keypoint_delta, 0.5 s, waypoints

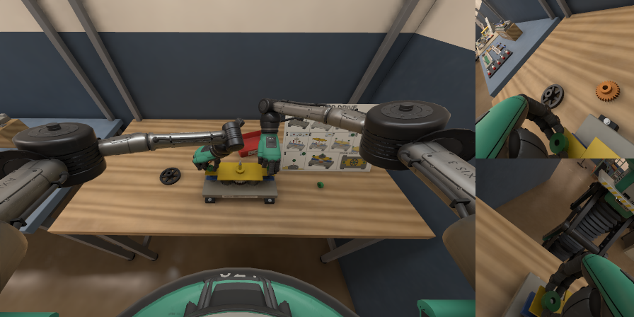R 124 475 373, 1 100 0, 0 0 -100, 20, tips 14 28 124, 24 64 125, 7 64 125, -11 43 56, -22 42 50. L -106 473 376, -1 100 0, 93 1 -36, 21, tips 14 -28 124, 24 -64 125, 6 -63 125, -10 -43 56, -22 -41 51. Base. Head 0 47. Camera 605, 0 75 66, 100 0 0

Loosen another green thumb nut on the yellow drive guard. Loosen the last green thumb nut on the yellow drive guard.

R500488499515499505485499496t500495500i500505500m500505500r501499500l501500500 L500487500499501484500501515t499505500i500495500m500495500r500500500l500500500 B500500500 E500499
